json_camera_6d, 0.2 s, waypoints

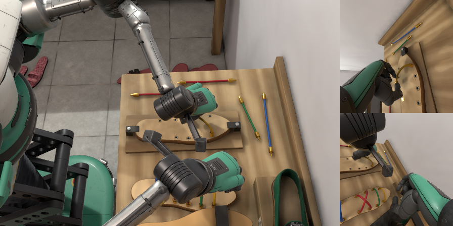R 92 146 851, 3 54 84, 80 -52 31, 8, tips 17 31 106, 18 63 107, 6 44 74, -10 40 66, -21 39 59. L 61 7 1045, -22 29 93, -85 41 -32, 6, tips 18 -32 106, 18 -63 108, 7 -44 74, -10 -40 66, -22 -39 59. Base. Camera 1813, -3 -54 -84
{"right": {"position": [0.092, 0.146, 0.851], "rotation": [-0.602, -0.661, 0.449, 0.798, -0.519, 0.306], "gripper": 0.008, "thumb": [0.017, 0.031, 0.106], "index": [0.018, 0.063, 0.107], "middle": [0.006, 0.044, 0.074], "ring": [-0.010, 0.040, 0.066], "little": [-0.021, 0.039, 0.059]}, "left": {"position": [0.061, 0.007, 1.045], "rotation": [0.473, 0.866, -0.160, -0.854, 0.407, -0.324], "gripper": 0.006, "thumb": [0.018, -0.032, 0.106], "index": [0.018, -0.063, 0.108], "middle": [0.007, -0.044, 0.074], "ring": [-0.010, -0.040, 0.066], "little": [-0.022, -0.039, 0.059]}, "base": [0.000, 0.000, 0.000]}

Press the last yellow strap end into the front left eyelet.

{"right": {"position": [0.093, 0.147, 0.852], "rotation": [-0.602, -0.661, 0.449, 0.798, -0.519, 0.306], "gripper": 0.009, "thumb": [0.018, 0.030, 0.106], "index": [0.018, 0.064, 0.108], "middle": [0.006, 0.044, 0.074], "ring": [-0.010, 0.040, 0.066], "little": [-0.022, 0.040, 0.059]}, "left": {"position": [0.061, 0.007, 1.044], "rotation": [0.479, 0.862, -0.165, -0.852, 0.412, -0.322], "gripper": 0.000, "thumb": [0.018, -0.035, 0.106], "index": [0.019, -0.054, 0.108], "middle": [0.007, -0.043, 0.073], "ring": [-0.010, -0.040, 0.066], "little": [-0.022, -0.039, 0.059]}, "base": [0.000, 0.000, 0.000]}
